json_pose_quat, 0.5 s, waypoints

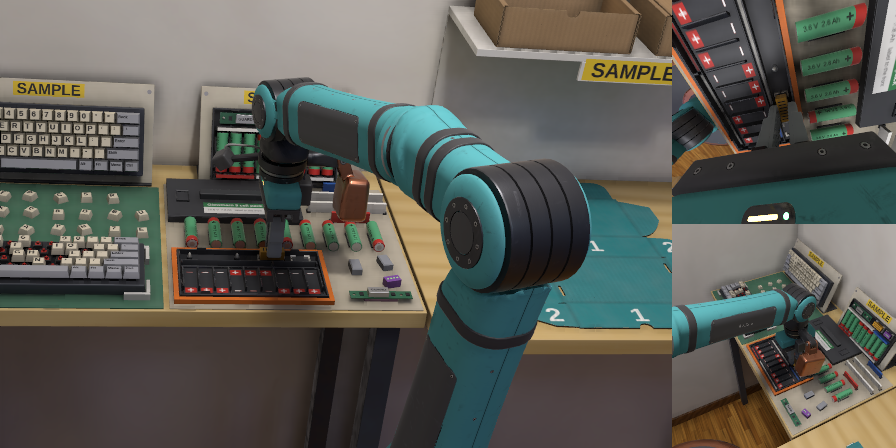R 500 -35 30, 0 0 -100, 94 -35 0, 13. Camera -721 670 917, 72 -47 -51, -49 -86 12
{"arm": {"position": [0.500, -0.035, 0.030], "rotation": [0.000, -0.820, -0.572, 0.001], "gripper": 0.013}}

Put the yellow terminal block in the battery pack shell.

{"arm": {"position": [0.500, -0.035, 0.024], "gripper": 0.000}}
